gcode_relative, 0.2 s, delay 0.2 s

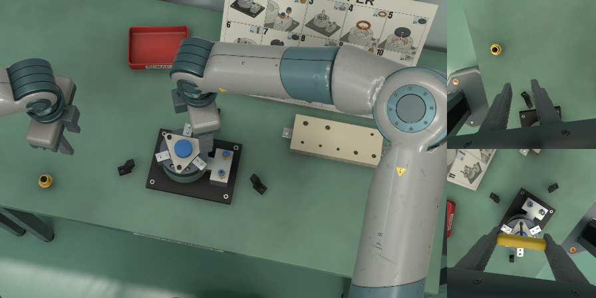R 535 45 211, 0 0 -100, -94 -33 0, 79. L 494 304 159, 0 0 -100, 100 -8 0, 36. Base. Camera 119 -40 1328, 32 3 -95, 13 -99 1

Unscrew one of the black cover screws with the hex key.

T1 G91 G1 X-0.6 Y0.1 Z-0.1 A-0.2 B0.0 C25.5 S68.9
